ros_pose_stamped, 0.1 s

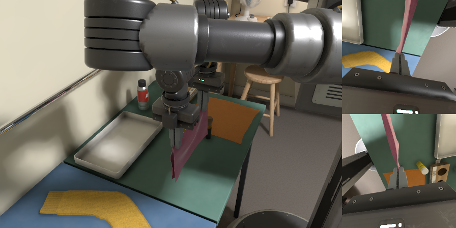R 379 20 178, 0 1 -100, 99 -11 0, 2. L 401 213 178, 0 0 -100, -99 11 0, 2. Base. Camera 198 786 685, 29 -77 -56, -94 -34 -1
right_pose: {position: {x: 0.3794, y: 0.0195, z: 0.1783}, orientation: {x: -0.744, y: -0.668, z: -0.004, w: 0.000}}
right_gripper: {position: 0.0025}
left_pose: {position: {x: 0.4012, y: 0.2129, z: 0.1776}, orientation: {x: 0.667, y: -0.745, z: 0.000, w: 0.002}}
left_gripper: {position: 0.0023}
base: {forward: 0.0000, left: 0.0000, turn_left: 0.000}

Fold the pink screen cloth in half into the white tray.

right_pose: {position: {x: 0.4059, y: 0.0162, z: 0.1791}, orientation: {x: -0.743, y: -0.668, z: -0.017, w: -0.017}}
right_gripper: {position: 0.0057}
left_pose: {position: {x: 0.4278, y: 0.2105, z: 0.1785}, orientation: {x: 0.667, y: -0.745, z: 0.015, w: -0.015}}
left_gripper: {position: 0.0000}
base: {forward: -0.0001, left: 0.0000, turn_left: 0.000}
